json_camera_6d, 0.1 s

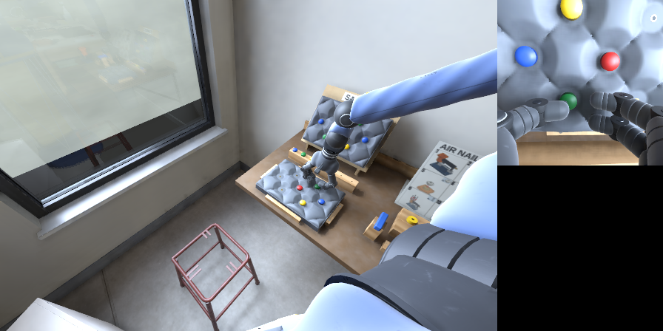R 301 76 928, -6 66 75, -72 -54 43, 24, tips 0 -25 159, 15 21 160, -15 21 160. Base. Head -25 44. Camera 765, 0 -71 -70
{"arm": {"position": [0.301, 0.076, 0.928], "rotation": [-0.691, 0.514, -0.509, -0.721, -0.544, 0.430], "gripper": 0.024, "thumb": [0.000, -0.025, 0.159], "index": [0.015, 0.021, 0.160], "middle": [-0.015, 0.021, 0.160]}, "base": [0.000, 0.000, 0.000], "head": [-0.435, 0.776]}

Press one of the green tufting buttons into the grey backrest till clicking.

{"arm": {"position": [0.297, 0.076, 0.935], "rotation": [-0.691, 0.513, -0.509, -0.718, -0.572, 0.397], "gripper": 0.023, "thumb": [0.000, -0.024, 0.159], "index": [0.015, 0.021, 0.160], "middle": [-0.015, 0.022, 0.160]}, "base": [0.000, 0.000, 0.000], "head": [-0.434, 0.775]}
